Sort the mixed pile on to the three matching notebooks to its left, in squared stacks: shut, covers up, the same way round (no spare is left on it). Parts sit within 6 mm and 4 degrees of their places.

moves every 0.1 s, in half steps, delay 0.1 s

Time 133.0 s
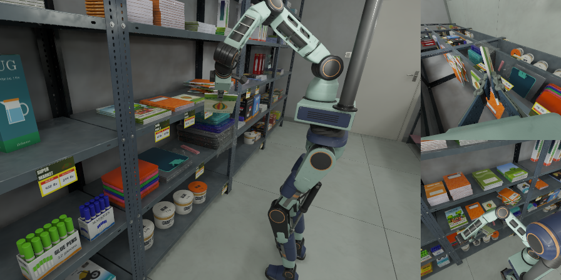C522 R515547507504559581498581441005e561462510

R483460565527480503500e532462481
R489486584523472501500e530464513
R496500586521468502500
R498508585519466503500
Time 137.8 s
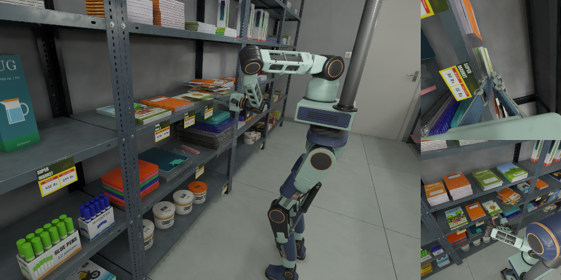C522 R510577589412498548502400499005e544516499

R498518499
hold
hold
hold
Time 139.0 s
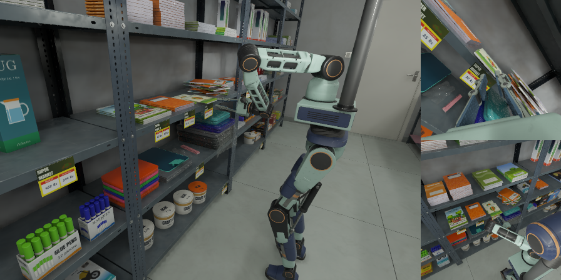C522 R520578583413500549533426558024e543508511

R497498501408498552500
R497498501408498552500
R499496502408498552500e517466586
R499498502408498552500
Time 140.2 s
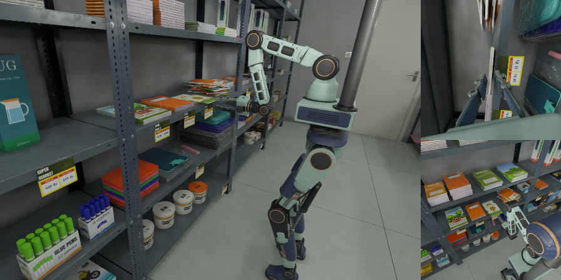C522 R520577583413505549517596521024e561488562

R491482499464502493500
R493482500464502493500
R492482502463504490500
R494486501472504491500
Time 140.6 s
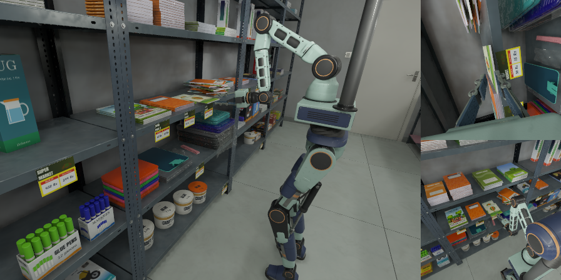C522 R518573584415524547523597493024e572469561

hold
hold
R497500501500500500500
hold
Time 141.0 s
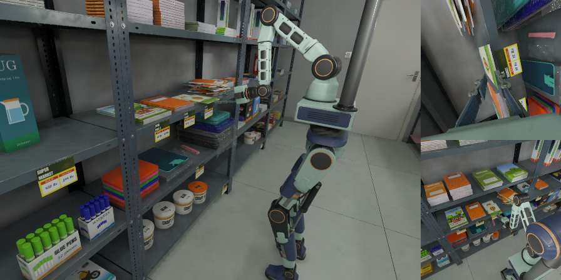C522 R517572584416528546525596487024e574465560

R500500500
hold
hold
R499502497
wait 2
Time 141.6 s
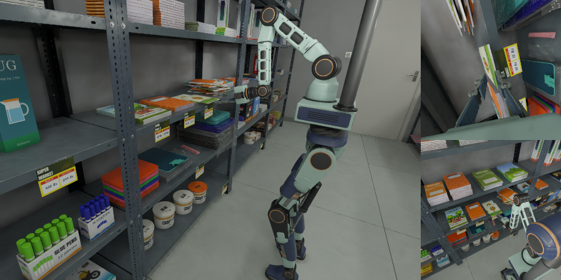C522 R517572583416528546524596487024e574465560

hold
R507498522500504500500
R508498542500506500500
R489500538
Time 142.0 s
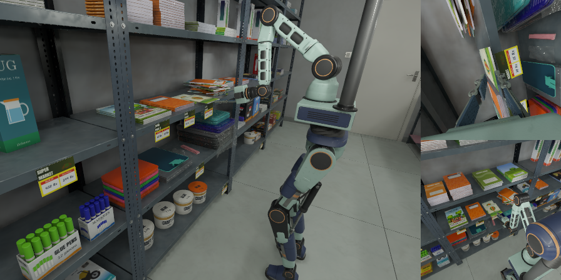C522 R518572587417528548524596486024e575465561

R468500527
R458500520500498500500
R459500518
R461500519
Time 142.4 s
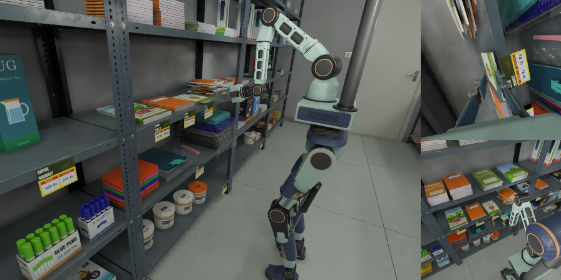C522 R510572593416527548524596487024e575465562

R459500518500498500500
R458498520e493504496
R462498518498498499500e494502494
R476498511
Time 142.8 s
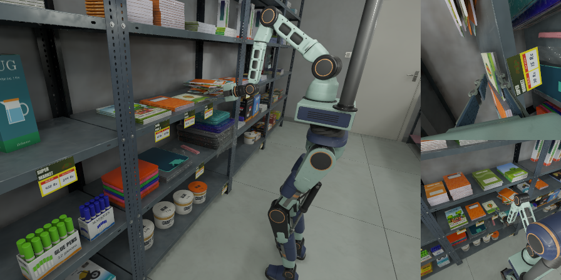C522 R501572597416528546524596487024e574466561

hold
hold
hold
R532484507504500508500
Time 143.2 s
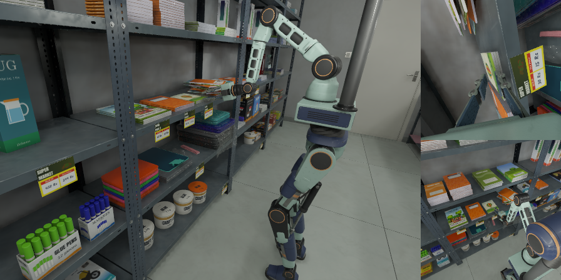C522 R500572597416528546524596486024e574465561

R561470517511502517476
R562470541515504524500
R545476562516506530500
R543478579518506531500
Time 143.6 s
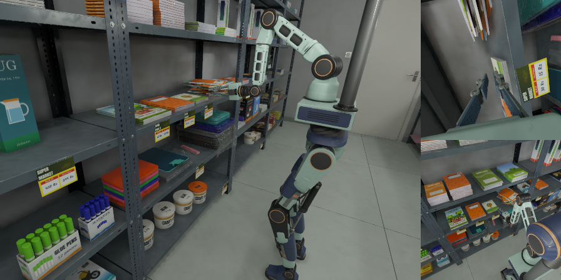C522 R512566605414510550508600495005e577471569

R549472585518506531500e511558553
R550462587513506523500
R549456585508506513500
R549448585502508501500
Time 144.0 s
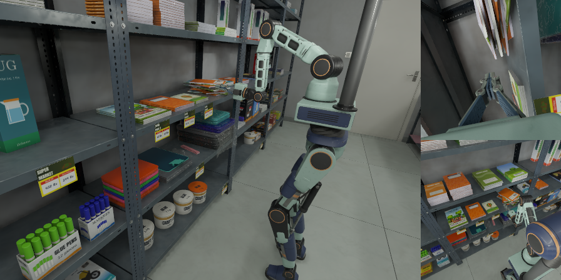C522 R523557626416490554492600505000e582477578

R546446579496508492500
R545438576490506486500
R544436575486506481500e550408457
R542436574486506478500
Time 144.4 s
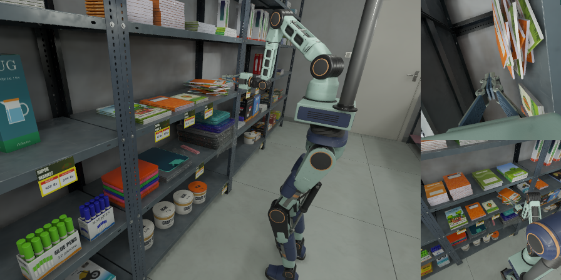C522 R532545641418502558501600499000e593460574

R539440567486506478500
R527464542490504486500
R510488514
hold
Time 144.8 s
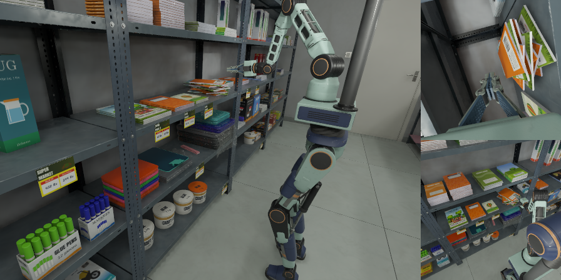C522 R537537651421514559511599491000e601450567

hold
hold
hold
R498500499
hold
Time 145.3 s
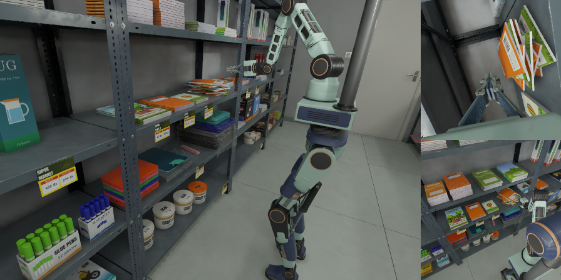C522 R537537651421514559511599492000e601450567

R498498499
hold
hold
hold
R468518527494506494500
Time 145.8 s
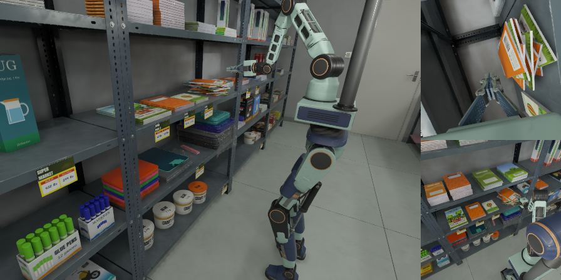C522 R537537651421514559511599492000e601450567

R433534554489512488500
R417540563488514485500
R420540562487516484500
R421538560486516486500e447540503
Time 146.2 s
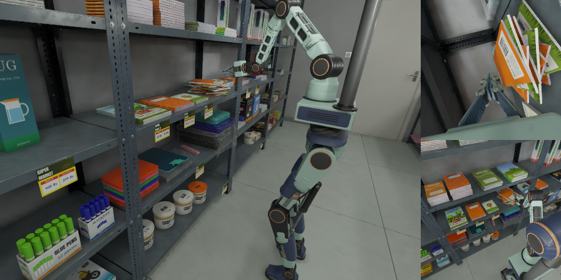C522 R521545663428527564520596482000e592456568

R421538560486516486500e446548505
R424538560486514486500e450554510
R430540554486514488500e454560515
R450546539493510493500
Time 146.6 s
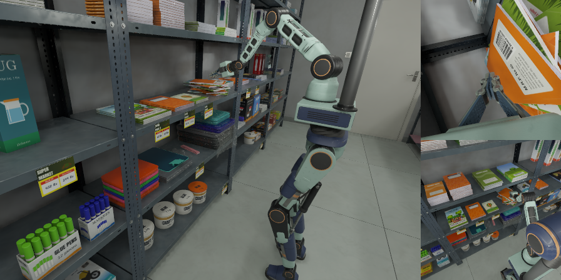C522 R504553676438540568527591470000e581468571

R477548516498504496500
R508530491498502499500
R530516469
R542516458
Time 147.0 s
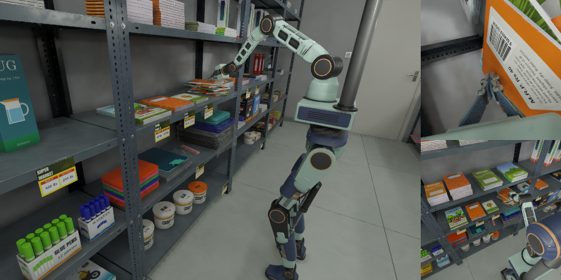C522 R503558676440541569527591469000e579470571

R545516458
R545518461
R544518460e506474480
R545516458e504474479
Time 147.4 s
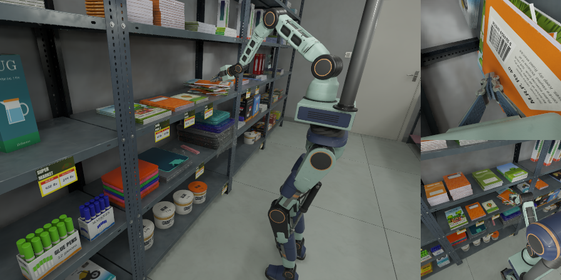C522 R512558667440540569526592469000e581464567

R541516460
R528516476
hold
hold
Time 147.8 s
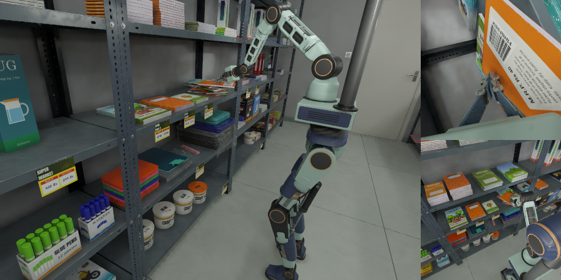C522 R518558662440541569526591469000e582460564

R506488499
R511462495499498497524
R541462482507488504500
R573484467511478512500
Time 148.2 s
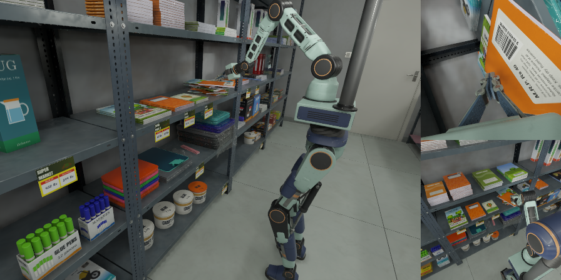C522 R521552660438540567527592471008e587455563

R588498458515472517500e550496536
R588498455515470517500
R586498454514470519500
R588500455513472521500
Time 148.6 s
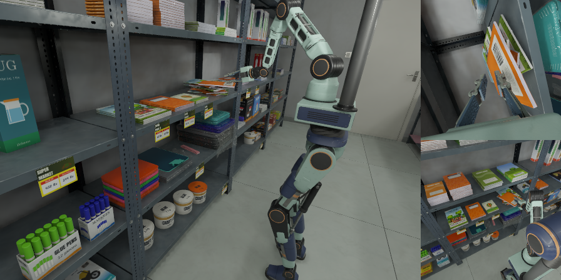C522 R541552650421524556520597486024e598456572

R584510457512472522500
R570520463512474522500
R543546478512484522500e516588573
R512562493510494521500
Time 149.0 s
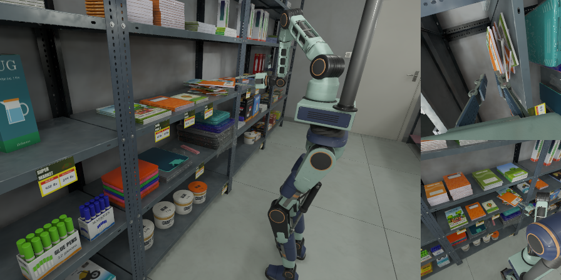C522 R555556643410507543506600497024e605468586

R483544508506498513500
R470514516
R463500516
R463500516
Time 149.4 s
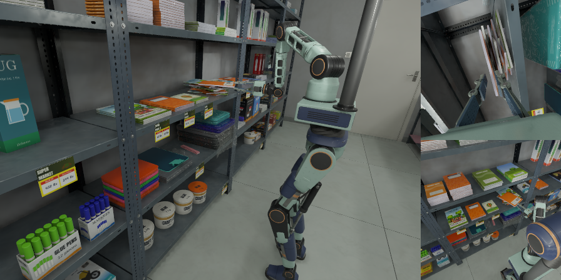C522 R549562645409500542500600500024e604478591

R464502517
R464500517
R463500519
R466500516500500500476
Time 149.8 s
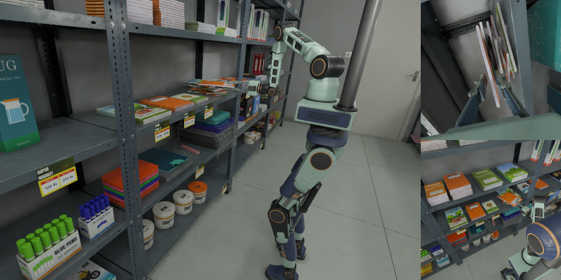C522 R540562650409500542500600500024e601479591

R479500510
hold
hold
R501494498
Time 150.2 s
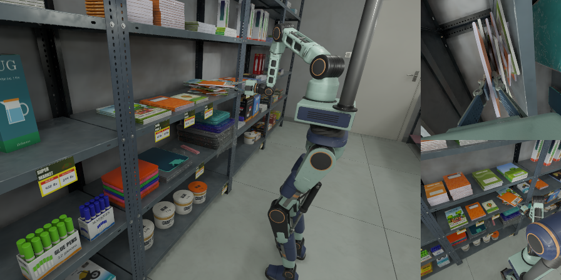C522 R539562650409500542500600500007e600479590

R500476500502500501500
R500460500502500504500e499474487
R500468500
R498488499
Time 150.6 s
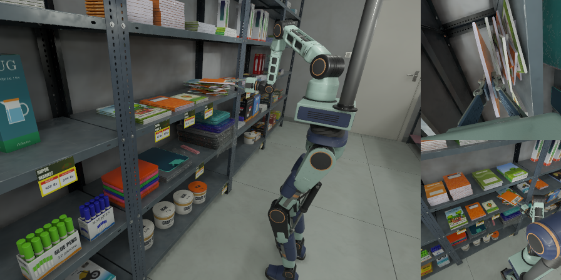C522 R539557650409499542499600500006e600475588

R500498500
hold
hold
hold
R481492461502498501500
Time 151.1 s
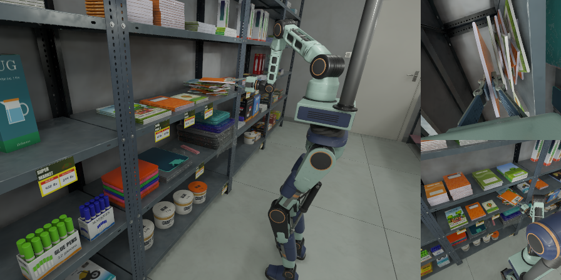C522 R539557650409499542499600500006e600475588

R461486421500496500500
R450484402498496499500
R452486406499494497500e472468462
R455486410501492498500e472472462
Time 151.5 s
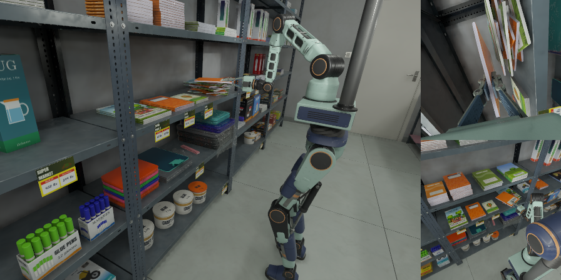C522 R530554632409501541501600499006e595467581

R454486407500492500500e474474463
R453486404500492500500
R456486408500494500500
R455486410500494500500
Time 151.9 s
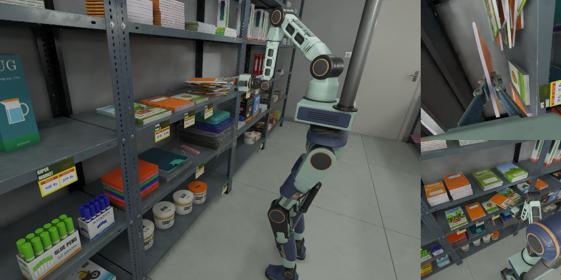C522 R520551611407503537503600499006e590462572

R455486410499492502500
R454486407501492503500
R455486405501492503500e469488460
R455484405501492503500
